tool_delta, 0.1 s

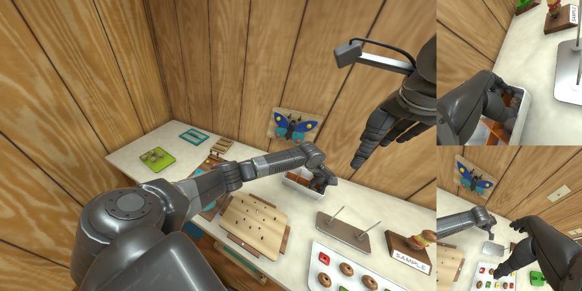R 299 195 233, 0 100 0, 73 0 68, 96, tips 15 -12 123, 21 106 124, 4 106 125, -13 107 122, -28 104 102. L 421 536 384, -1 100 1, -99 -1 -15, 18, tips 16 -23 124, 15 -68 125, 7 -45 63, -10 -43 56, -22 -41 51. Base. Head 47 38. Camera 586, -1 62 79, 100 1 0

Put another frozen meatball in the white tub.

R500500500 L500499495500500500505t499505500i500495500m500500501r500501500l501501500 B500500500
